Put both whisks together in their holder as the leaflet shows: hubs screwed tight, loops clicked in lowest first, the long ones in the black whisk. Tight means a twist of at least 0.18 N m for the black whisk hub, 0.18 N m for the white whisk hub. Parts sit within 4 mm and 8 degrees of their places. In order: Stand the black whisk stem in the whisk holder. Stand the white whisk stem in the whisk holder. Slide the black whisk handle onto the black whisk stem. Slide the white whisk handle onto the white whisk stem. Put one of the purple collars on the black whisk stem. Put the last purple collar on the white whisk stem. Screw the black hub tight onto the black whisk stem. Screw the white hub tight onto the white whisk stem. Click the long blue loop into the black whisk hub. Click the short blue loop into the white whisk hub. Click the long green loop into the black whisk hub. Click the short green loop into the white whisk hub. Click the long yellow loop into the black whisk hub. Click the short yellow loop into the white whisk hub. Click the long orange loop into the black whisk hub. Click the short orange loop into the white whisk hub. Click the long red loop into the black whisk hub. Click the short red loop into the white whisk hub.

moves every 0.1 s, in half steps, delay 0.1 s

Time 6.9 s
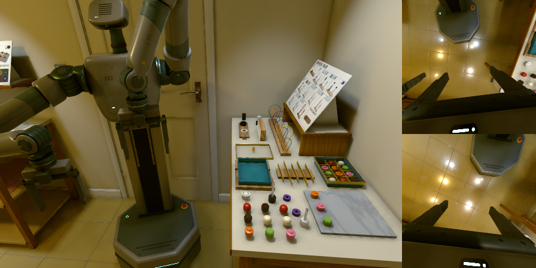C527 R372641401500600500598500519128e290585418 L448605423500600500598500519128e483467455

R502500502 L502500502
hold
hold
hold
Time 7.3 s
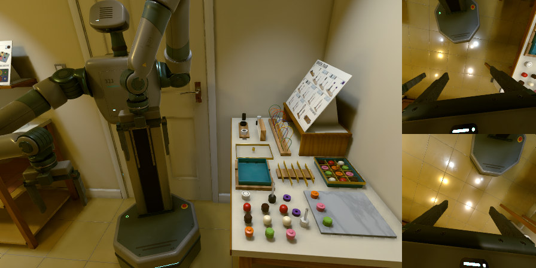C527 R372642401500600500598500519128e290586417 L448606423500600500598500519128e484469455

hold
E506499
E523495
E549489
E580483
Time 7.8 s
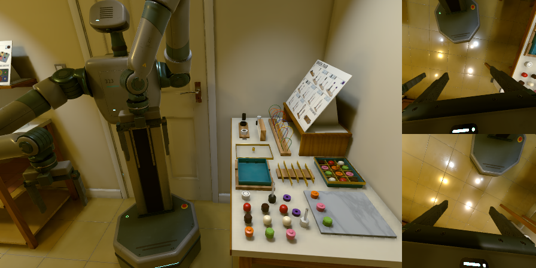C527 R372642401500600500598500519128e290586417 L448606422500600500598500519128e484469455

E610476
E636471
E655467
E667464
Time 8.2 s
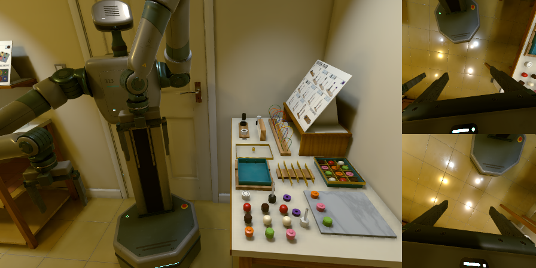C527 R372642401500600500598500519128e290586417 L448606422500600500598500519128e484469455

E671463
E667464
E656467
E637471
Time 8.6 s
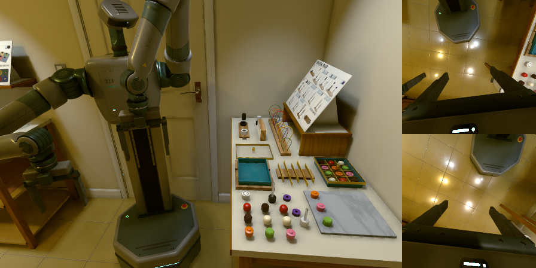C527 R372642401500600500598500519128e290586417 L448606422500600500598500519128e484469455

E612476
E581482
E548489
hold
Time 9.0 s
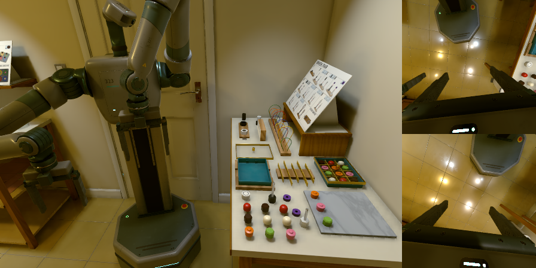C527 R372642401500600500598500519128e290586417 L448606423500600500598500519128e484469455

hold
hold
hold
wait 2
L513498483496498498500e515510491
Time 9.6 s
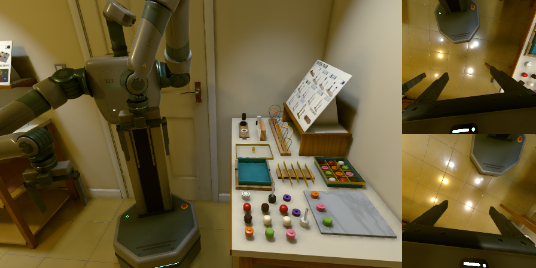C527 R372642401500600500598500519128e290586417 L448606422500600500598500519128e484469455

L527498460492494495500e529518484
L549498429489490491500e548528475
L566496408485488489500e556536472
L579496397483488487500e560540472
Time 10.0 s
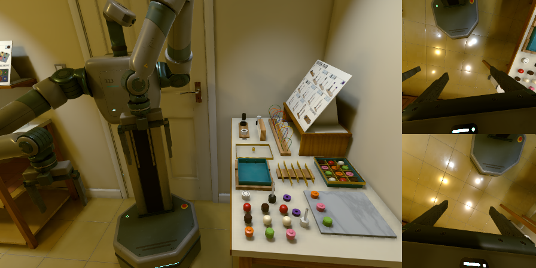C527 R372642401500600500598500519128e290586417 L453606415503600496597498522128e488471453

L585492394483488485500e558542474
L589490396483486483500e554542476
L593488400483486483500e558546476
L597488404483488483500e570554477
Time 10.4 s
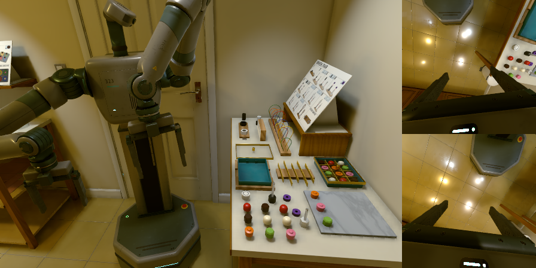C527 R372642401500600500598500519128e290586417 L467605396513598488595492531128e499478449

L601486407483490483500e582564479
L604484411483490483500e588572480
L606482413483488483500e585578482
L608480417485488483500e581580485
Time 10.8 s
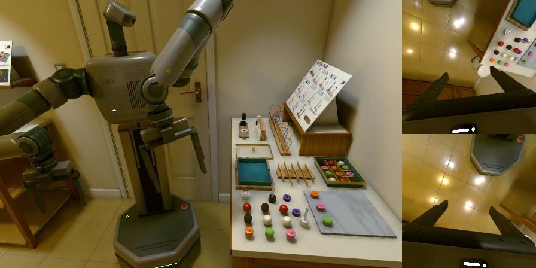C527 R372642400500600500598500519128e290586417 L484603379523595480592486538128e513488446

L610480421485490483500e577586487
L611478425485492481500e573588489
L613478429485492481500e567590490
L617476434487490481500e559590492
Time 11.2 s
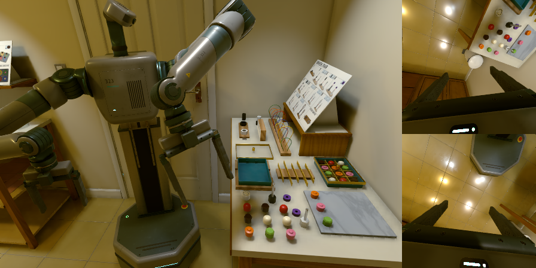C527 R372642401500600500598500519128e290586417 L503599365534591475587480545128e527501444

L619476436487490481500e544574495
L620474440489492481500
L620472442489492481500e518540495
L620470446489494481500e516540495
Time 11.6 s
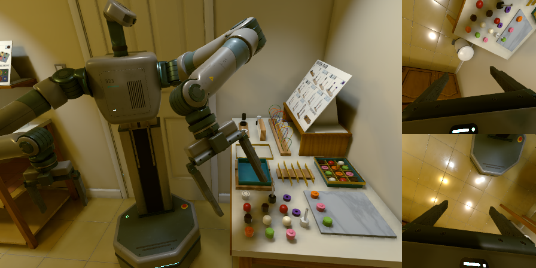C527 R372642400500600500598500519128e290586417 L524596354545585471582474551128e536514444

L622470450489494481500
L623470454489494481500
L619468458491494481500
L602472467491496483500
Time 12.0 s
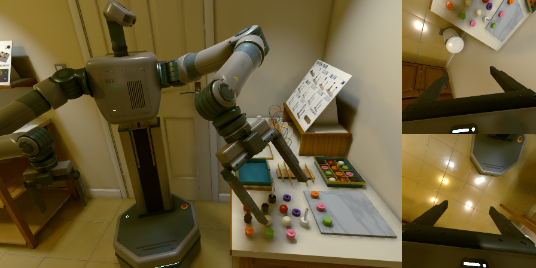C527 R372642401500600500598500519128e290586417 L546591345555578469577468556128e539520444

L578478475493496485500e493508489
L545486487
L518490493
hold
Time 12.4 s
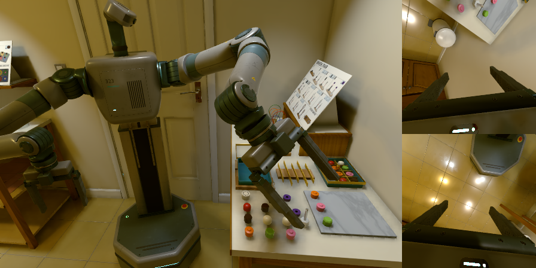C527 R372642401500600500598500519128e290586417 L559588341561573469573465559128e539521443

hold
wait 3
L498496504
hold
hold
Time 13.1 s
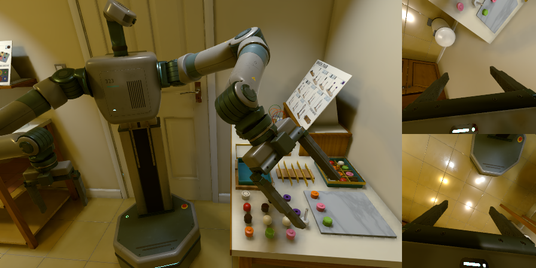C527 R372642401500600500598500519128e290586417 L559588340561572468573465559128e539521443

hold
hold
Le506526494
L498498504e516550495
Le520564495
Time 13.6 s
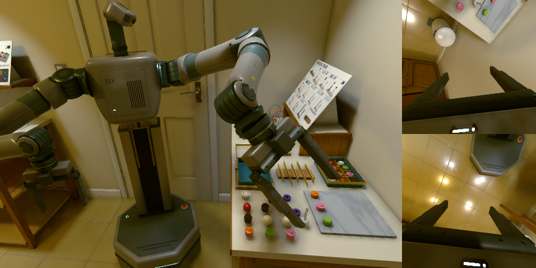C527 R372642401500600500598500519128e290586417 L558587341561572468573465559128e539521443

Le518566495
R500498502 L502498502e515568493
Le513572493
L500498502e507570490
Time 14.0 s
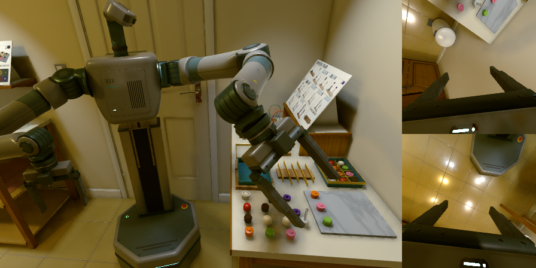C527 R372642401500600500598500519128e290586417 L559587341561573468573465559128e543532444

Le503568490
Le501566492
Le497568490
Le493566487
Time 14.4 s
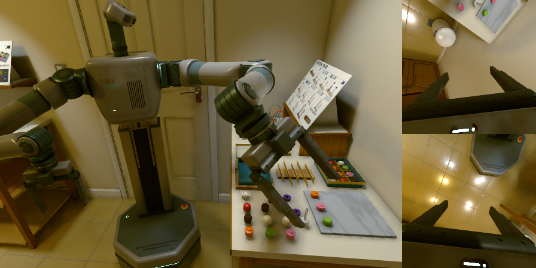C527 R372642401500600500598500519128e290586417 L559587341561573468573465559128e545543443

Re502500498 Le489568487
Le485568487
Le481566485
L500498502500500498500e477566484
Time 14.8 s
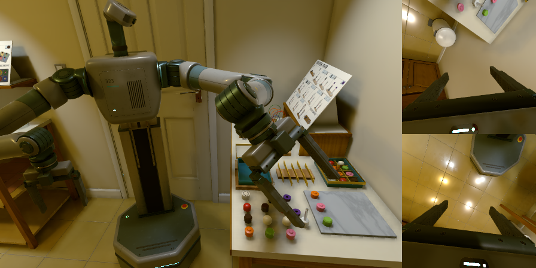C527 R372642401500600500598500519128e290586417 L559588341561573468573465559128e544555442

Le473560482
Le471558482
Le467558482
Le463560481
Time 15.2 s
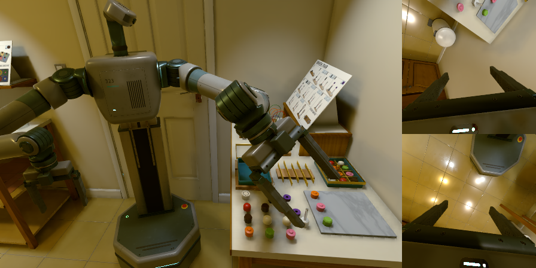C527 R372642401500600500598500519128e290586417 L559587341561573468573465558128e541565440

Le459558479
Le455556479
Le455548479
Le451546479
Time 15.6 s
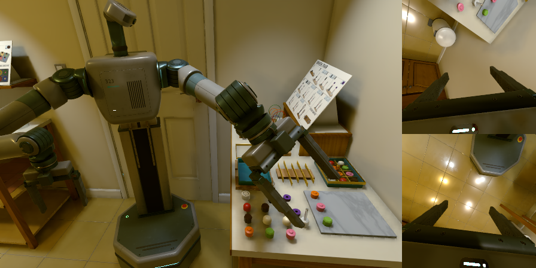C527 R372642401500600500598500519128e290586417 L559587341561573468573465558128e535576437

Le447546478
Le443544476
Le441540476
Le439534476
